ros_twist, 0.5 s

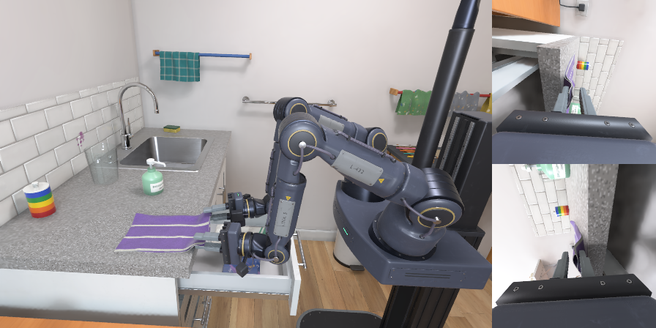R 618 9 940, 98 18 -10, -10 0 -99, 20. L 618 145 939, 98 -17 -10, 10 0 99, 21. Base. Camera 477 779 1451, 2 -92 -39, -100 -4 3

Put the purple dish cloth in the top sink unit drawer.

right_twist: {linear: {x: -0.002, y: 0.000, z: -0.023}, angular: {x: 0.00, y: 0.01, z: 0.00}}
right_gripper: {position: 0.010}
left_twist: {linear: {x: -0.003, y: 0.001, z: -0.023}, angular: {x: 0.00, y: 0.01, z: 0.00}}
left_gripper: {position: 0.011}
cmd_vel: {linear: {x: 0.000, y: 0.000}, angular: {z: 0.000}}
